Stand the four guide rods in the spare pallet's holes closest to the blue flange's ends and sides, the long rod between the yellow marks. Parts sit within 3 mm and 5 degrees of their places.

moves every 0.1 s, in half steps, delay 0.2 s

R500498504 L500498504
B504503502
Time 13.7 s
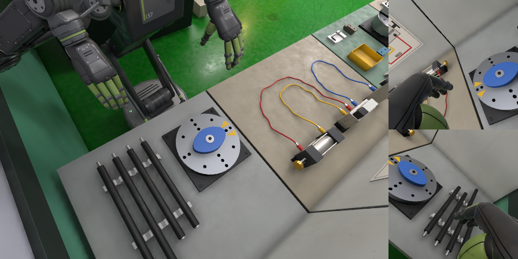C564 R453614339501600500568499427096t515488623i521606624m504606625r487607622l472604602e374610357 L527605369500600500432500573096t515512623i521394624m504394625r487393622l472396602e562575442

B514511508
B526521514
B533528518
B534529519
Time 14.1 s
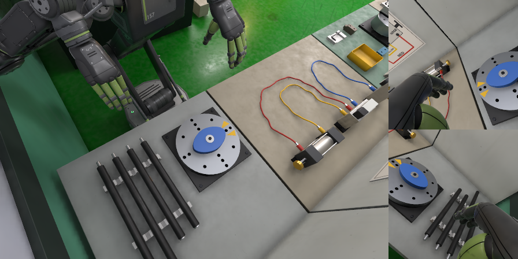C564 R461614338502600500570498428096t515488623i521606624m504606625r487607622l472604602e384609354 L534604370501600500430501572096t515512623i521394624m504394625r487393622l472396602e570575444

B529524517
B518514510
hold
R480496502
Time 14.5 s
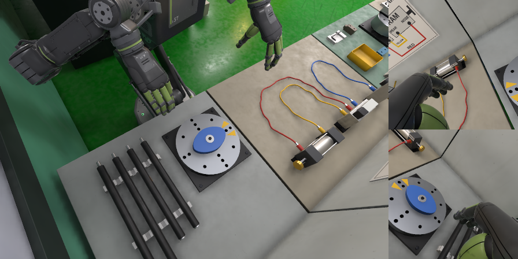C564 R488614336500600500573500432096t515488623i521606624m504606625r487607622l472604602e405611349 L559606371498600500427499568096t515512623i521394624m504394625r487393622l472396602e586575447

hold
hold
hold
hold
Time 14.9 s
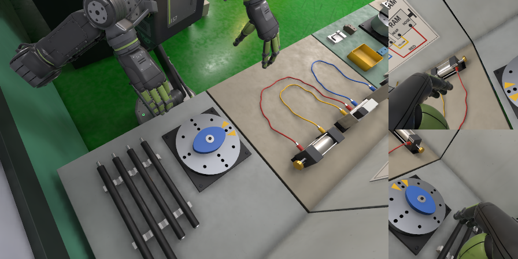C564 R483614336502600500573499432096t515488623i521606624m504606625r487607622l472604602e404610349 L554605371500600500427500569096t515512623i521394624m504394625r487393622l472396602e585575446

hold
hold
hold
hold
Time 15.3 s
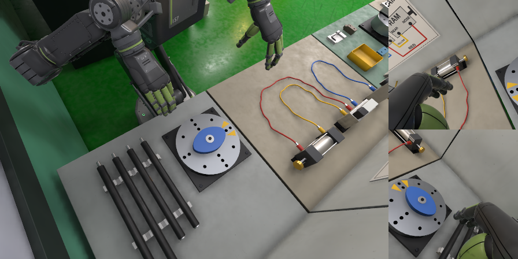C564 R485614336501600500573499432096t515488623i521606624m504606625r487607622l472604602e405610349 L556605371500600500427500568096t515512623i521394624m504394625r487393622l472396602e586575447

hold
Ri501500500r500494501l500499500
Ri502500500m501500500r500467498l502482507
Rm502500500r502439474l505451500
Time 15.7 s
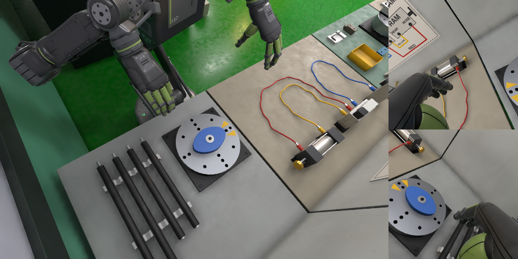C564 R485614336501600500573499432096t515488623i521606624m504606625r487605622l472604602e404609349 L556605371500600500427500568096t515512623i521394624m504394625r487393622l472396602e586575447

Ri502500500m502500500r502445453l507438474
Rr504470452l505457455
Rr502495472l503486462
Rr500499491l501500480
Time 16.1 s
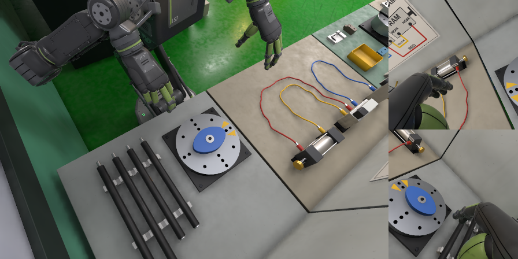C564 R485614336501600500573499432096t515488623i524605624m506606625r490540579l478539580e404609349 L556605371500600500427500568096t515512623i521394624m504394625r487393622l472396602e586575447

Rr500500495
R500500496502504498500t500510501i500486501m500489500l501500496 L498498504498500502500
R498504482506512496500t500512501i500485501m500488500 L492496508494500504500e502494506
R498508466510520494500t500514501i500487500m500488500 L486496510492498504500e502488512
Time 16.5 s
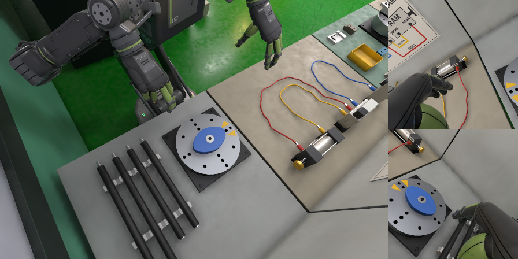C564 R485614335502600501572499431096t515490624i524602625m506604625r490540567l479539560e405610349 L556605371499600499427500568096t515512623i521394624m504394625r487393622l472396602e586576447

R498512454514526492500t500512500i500489500m500488500 L482494514490498506500e504486516
R495516446516530492500t500513500i500488500m500488500 L478494516486498508500e506492516
R495516444514532492500t500512500i500488500m500488500 L478494516484498508500e510500514
R495516444514532492500t500511500i500489500m500488500 L474494516484498510500e510504510
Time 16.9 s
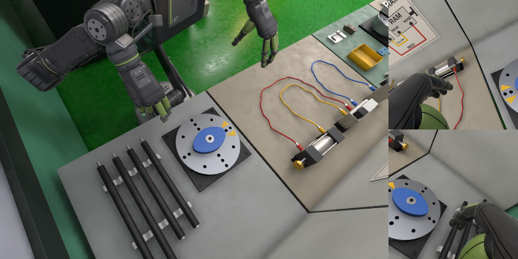C564 R485617325508599511558504419062t515507624i524583626m506587625r490540566l479539559e406615348 L552605373495599491426502567096t515512623i521394624m504394625r487393622l472396602e587573450

R495518444516532494500t500510500i500495500m500489500 L472494518484498510500
R493520442516534496500t500503500i500496500m500495500 L472494518482498510500
R491520442514534496500t500502500m500496500e500482498 L472494518482498510500
R491520446514534496500m500499500e510504492 L474494518484496510500
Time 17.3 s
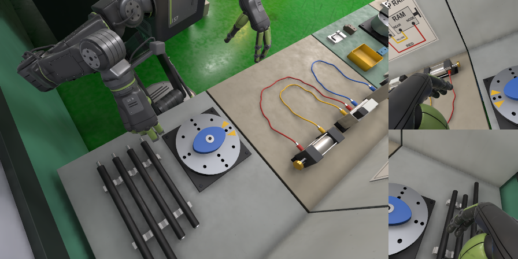C564 R484622312517596520537513408039t515519624i524573626m506574625r490540566l479539559e405612348 L546604375488597478425505566096t515512623i521394624m504394625r487393622l472396602e590574453

R491522446514534498500t500509499i499495499m500495499r500501498l500500499 L474494518482496510500
R489524444512534500500t500503500i500498500m500498500r500500499l500499500 L472494518482498512500
R487524446510536502500t500501500i500501500m501500500l500500501 L472496518484498512500
R483526448510536502500m500502500r500500501l500500501 L474494516484498510500
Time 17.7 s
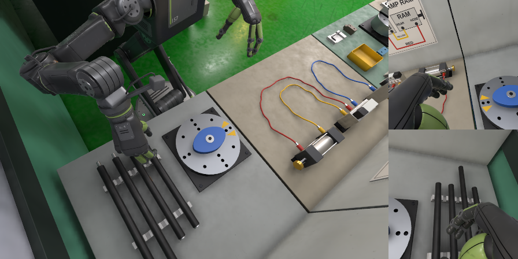C564 R482627299525593526513523404031t515524624i523569625m506570625r490540565l479539559e410615345 L539603378481592465423508563096t515512623i521394624m504394625r487393622l472396602e591576455

R481528448508536504500 L472494518482498510500
R480532450506536506500 L472494518482498510500
R478534450504536506500 L472496518484498510500
R474534450502538508500 L472496518484498510500
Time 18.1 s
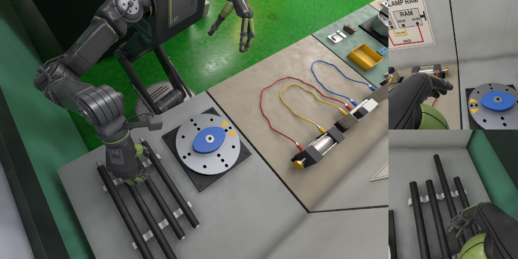C564 R478634287530592525485531406035t515522624i524572625m506572625r490540566l479539560e417619342 L533601381474584453421510560096t515512623i521394624m504394625r487393622l472396602e592577455

R472534450500538508500 L472496518482498510500
R470534452496536508500 L474496516482498510500
R466536452494536510500 L474496516484498510500e492498490
R466536454494536510500 L474496516486498508500e490492490
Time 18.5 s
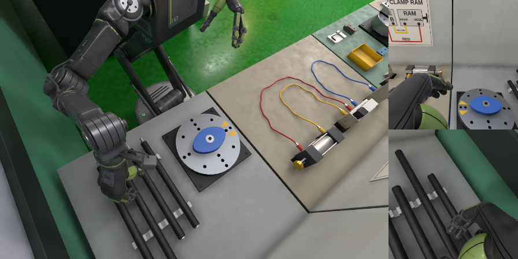C564 R472642275531593518458530415035t515522624i524572625m506572625r490540566l479539560e421622341 L527601384469575442419511558096t515512623i521394624m504394625r487393622l472396602e592578454

R468538458492536508500 L478496514488498508500
R470538464490536508500 L484496512490498506500
R474536470490534508500 L486496510490498506500
R480530478490530506500 L490498508
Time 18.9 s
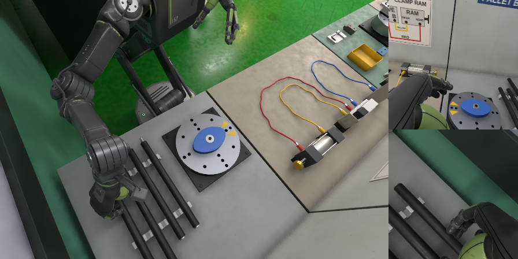C564 R465652264528596505434523428035t515522624i524572625m506572625r490540566l479539560e425624340 L522600386466568435417512555096t515512623i521394624m504394625r487393622l472396602e590577452

R488524486492524504500
R492516494494516502500
hold
L500498504498500500500
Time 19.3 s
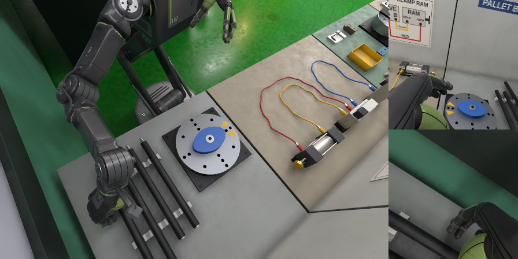C564 R462658260526597495421518441035t515522624i524572625m506572625r490540566l479539560e427626339 L521600386465565433417511554096t515512623i521394624m504394625r487393622l472396602e590577451

hold
hold
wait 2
R502494504 L500498504
L500496506
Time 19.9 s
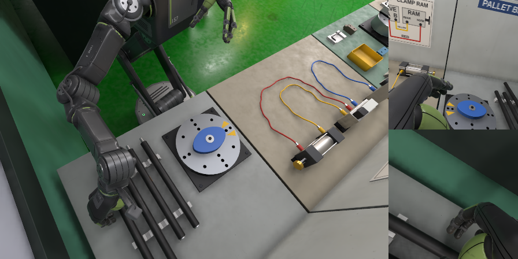C564 R462658260525597495421518441035t515522624i524572625m506572625r490540566l479539560e427626339 L521600386465565432417512554096t515512623i521394624m504394625r487393622l472396602e590577451

hold
R500496504
hold
R500498504
R500508504506500506500e512496494
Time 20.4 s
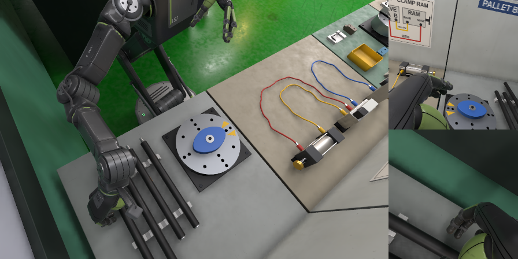C564 R462658260525597495421518441035t515522624i524572625m506572625r490540566l479539560e427626339 L521599387465565432417512554096t515512623i521394624m504394625r487393622l472396602e590577451

R502522506514502510500e526494490
R504532506516502512500e532498490
R502536506514500510500e528502492
R502532506510500506500e516498496
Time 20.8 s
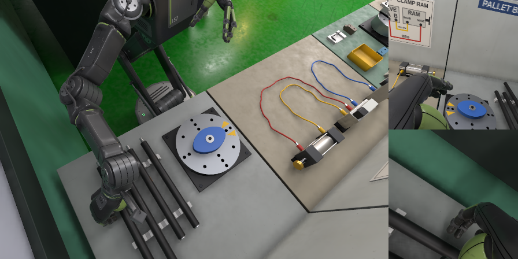C564 R462663261519598503420518443035t515522624i524572625m506572625r490540566l479539560e431626338 L521599387465565432417512554096t515512623i521394624m504394625r487393622l472396602e590577451

R500524504
R498514504
hold
hold
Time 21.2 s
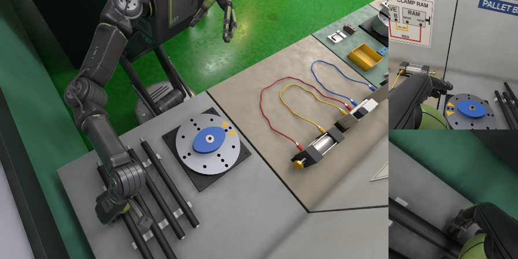C564 R462669261517598507419518444035t515522624i524572625m506572625r490540566l479539560e433626337 L521599387465565432417512554096t515512623i521394624m504394625r487393622l472396602e590577451

Rt500504500i500497500m500497500
Rt500505500i500495500m500496500
Rt500505500i500495500m500496500
Rt500504500i500495500m500496500
Rt500504500i500495500m500496500
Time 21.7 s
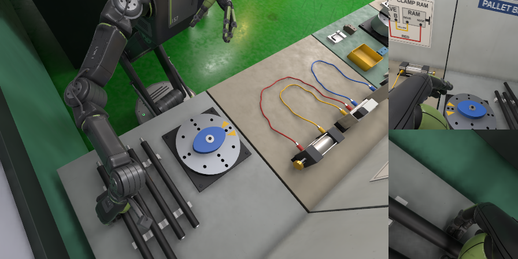C564 R462669261517598507419518444028t515526624i524568625m506569625r490540566l479539560e433626337 L521599387465565432417512554096t515512623i521394624m504394625r487393622l472396602e590577451

Rt500504500i500500499m500495500
Rt500501500i500498500m500499500
Rt501510497i499494498m500496498r500500498l500500498
Rt502519493i498489497m500492496r500500497l501500497
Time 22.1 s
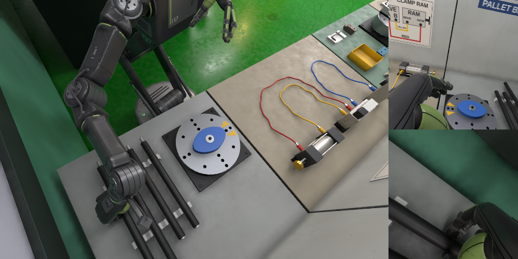C564 R462669261517598507419518444023t515528625i524566625m506566626r490540566l479539560e433626337 L521599387465565432417512554096t515512623i521394624m504394625r487393622l472396602e590577451

Rt502523491i498487496m500489495
Rt502522492r500500497l501501497
Rm499489496r500500497
R500490502l500500498
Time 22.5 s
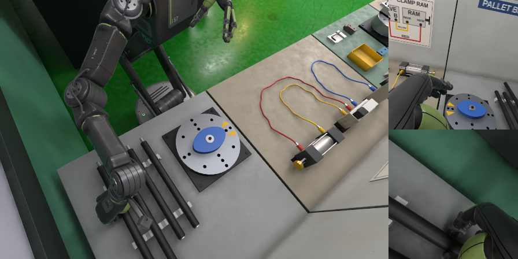C564 R462669261517598507419518444019t515531624i524565625m507565625r490540563l479539557e433626337 L521599387465565432417512554096t515512623i521394624m504394625r487393622l472396602e590577451

R500476502r500500497l500500498
R500458504
R498446504494500498500r500501497l500501498
R498440506488500494500
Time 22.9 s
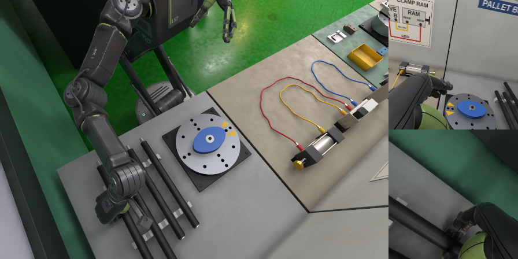C564 R463665261517598507419518444019t515531624i524565625m506565625r490540559l479540554e433625337 L521599387465565433417512554096t515512623i521394624m504394625r487393622l472396602e590577451

R498456506490500494500
R498480504496500496500r500501498l500501498
hold
hold
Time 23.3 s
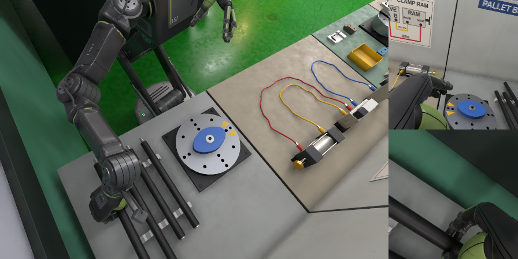C564 R462658262520598501420517443019t515531624i524565625m506565625r490541557l478541552e429622338 L521599387465565432417512554096t515512623i521394624m504394625r487393622l472396602e590577451

R506480506496496494500r499502499
R514464510494492486500
R522450516490488480500
R532444520488486476500
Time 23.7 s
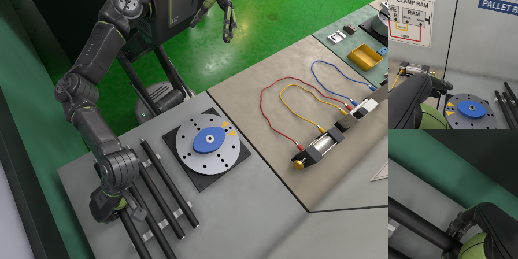C564 R464655262525597500422520440019t515531624i524565625m506565625r490543556l478542551e427621338 L521599387465565433417512554096t515512623i521394624m504394625r487393622l472396602e590577451

R546440526488484474500
R556436527486482470500
R562436529486482470500
R566436531486482468500
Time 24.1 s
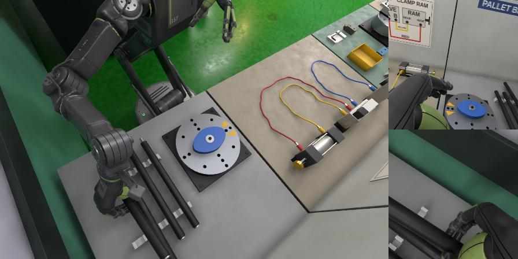C564 R474643267544590495435527429019t515531624i524565625m506565625r490543556l478542551e420619341 L521599387465565432417512554096t515512623i521394624m504394625r487393622l472396602e590577451

R566438531486480468500
R564440529486480468500
R562442529486482470500
R562442531486482470500
